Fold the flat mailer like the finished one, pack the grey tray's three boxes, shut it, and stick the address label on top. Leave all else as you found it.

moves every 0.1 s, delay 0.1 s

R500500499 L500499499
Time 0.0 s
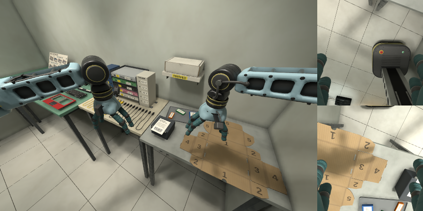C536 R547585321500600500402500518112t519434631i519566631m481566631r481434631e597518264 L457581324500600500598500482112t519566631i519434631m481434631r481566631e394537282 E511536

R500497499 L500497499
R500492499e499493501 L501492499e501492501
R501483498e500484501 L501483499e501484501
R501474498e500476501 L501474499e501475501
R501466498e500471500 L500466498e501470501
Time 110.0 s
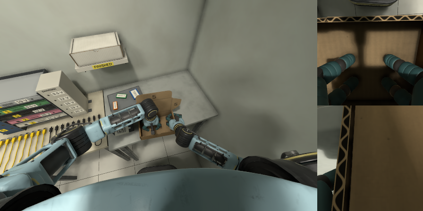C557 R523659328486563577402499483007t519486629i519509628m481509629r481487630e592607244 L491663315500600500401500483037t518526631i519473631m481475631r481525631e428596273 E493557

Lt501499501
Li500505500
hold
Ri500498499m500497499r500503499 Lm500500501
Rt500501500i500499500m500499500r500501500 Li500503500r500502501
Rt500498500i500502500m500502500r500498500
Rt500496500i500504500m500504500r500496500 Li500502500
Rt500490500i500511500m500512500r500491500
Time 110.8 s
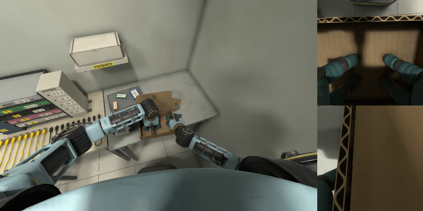C557 R523659328486563577402499483009t519485630i519510629m481511629r481486630e592607244 L491663315500600500401500484032t519525631i519477631m481475631r481525631e428596274 E493557

Rt500492501i500512502m500513501r500490501 Lr500502501
Rt500494501i500511502 Li500501500m500499501
Rt500497501m500506501
R499496499499500500500i500504501m500503501 Li500500501
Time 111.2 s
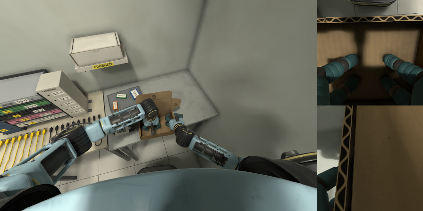C557 R523659328486563576402499483029t519477630i519522630m481523630r481477631e592607244 L491663315500600500401500484032t519525631i519477631m481475631r481525631e428596273 E493557

R500487498496499499500 Lr500503501
R501476494488498497500r500499500
R502465490478499495500 Li500499501
R505460486468498496500i500501500
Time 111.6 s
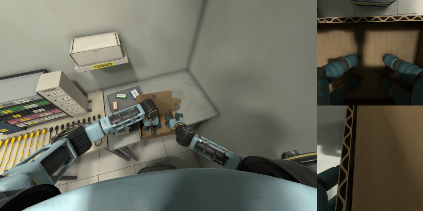C557 R524653327487570570402500482033t519475631i519524631m481525631r481476631e594606247 L491663315500600500401500484032t519525631i519477631m481475631r481525631e428596274 E493557

R509461486462497499500
R518466490460496507500 Li500498501
R529472497463495517500
R540477504466496525500e531476506
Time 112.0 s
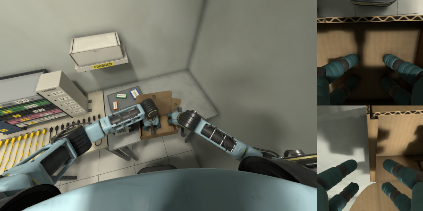C557 R527644323485589543402492482033t519475631i519525631m481525631r481475631e598603255 L491663315500600500401500484032t519525631i519477631m481475631r481524631e428596273 E493557

R546480509469497531500 Li500497501
R548481517471498534500 Lr500504502
R546482526473499534500
R537484538478499529500 Li500496500r500504501
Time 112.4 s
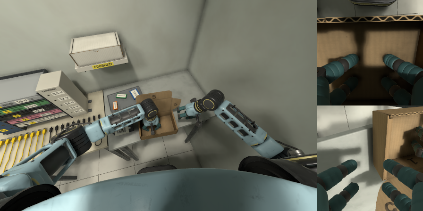C557 R540639325457590511410459486034t519475631i519525631m481525631r481475631e606596256 L491663315500600500401500484032t519525631i519477631m481475631r481524631e428596273 E493557

R521488549485498520500
R506492558492497511500
R495495562497497505500 Li500496501
R486498556499497503500 Lr500504501
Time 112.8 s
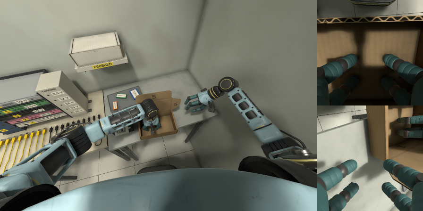C557 R547636339438579496422438493034t519475631i519525631m481525631r481475631e599595270 L491663315500600500401500484034t519525631i519475631m481475631r481525631e428596273 E493557

R476500542500498504500
R466502524500498507500
R458503508500499510500 Lr500505501
R461503499500500510500
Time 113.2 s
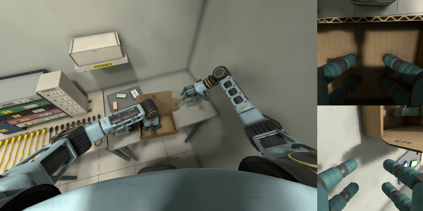C557 R540635351434575493426434492034t519475631i519525631m481525631r481475631e590595281 L491663315500600500401500484034t519525631i519475631m481475631r481525631e428596273 E493557

R472502496
R485501497500500504500 Lm500498500
hold
hold
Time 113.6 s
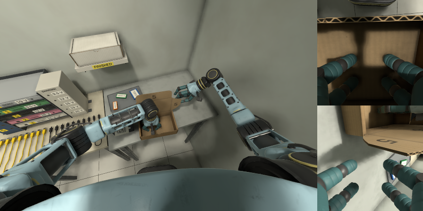C557 R532636351429570493431428492034t519475631i519525631m481525631r481475631e588597280 L491663315500600500401500484034t519525631i519475631m481475631r481525631e428596273 E493557

hold
hold
R504500489500501500500 Li500498501
R509501478500502500500 Lr500506501
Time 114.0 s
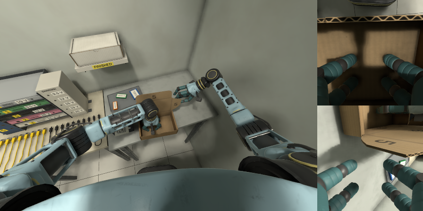C557 R532636349428569493431428492034t519475631i519525631m481525631r481475631e588597280 L491663315500600500401500484034t519525631i519474631m481475631r481524631e428596273 E493557

R509501467500505500500 Lm500499501
R505501462499509500500 Lt500500501
R499501462497518500500 Lt500500501
R494501465494526500500 Lt500499500
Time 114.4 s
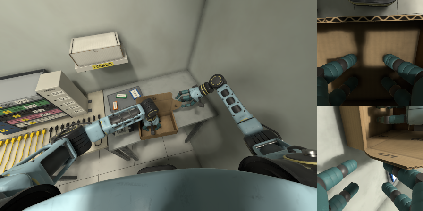C557 R534636340428570499430428498033t519475631i519525631m481525631r481475631e595600268 L491663315500600500401500484034t519525631i519475631m481475631r481525631e428596273 E493557

R490501468491534501500
R486501471489538502500e505510447 Lm500498501
R483501475488540503500e497512449 Lt500499500
R479501479487541505500i500503501
